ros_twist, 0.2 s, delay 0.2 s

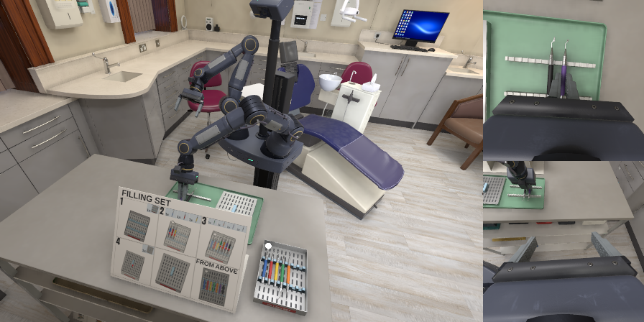R 297 -303 234, 74 20 -64, 38 -91 15, 110. L 613 -2 30, 41 16 -90, 37 -93 0, 9. Base. Camera 1024 601 758, -65 -47 -60, -61 79 5

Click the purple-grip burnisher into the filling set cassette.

right_twist: {linear: {x: 0.000, y: 0.000, z: 0.000}, angular: {x: 0.00, y: 0.00, z: 0.00}}
right_gripper: {position: 0.110}
left_twist: {linear: {x: -0.004, y: 0.017, z: 0.123}, angular: {x: 0.00, y: 0.00, z: 0.00}}
left_gripper: {position: 0.000}
cmd_vel: {linear: {x: 0.000, y: 0.000}, angular: {z: 0.00}}
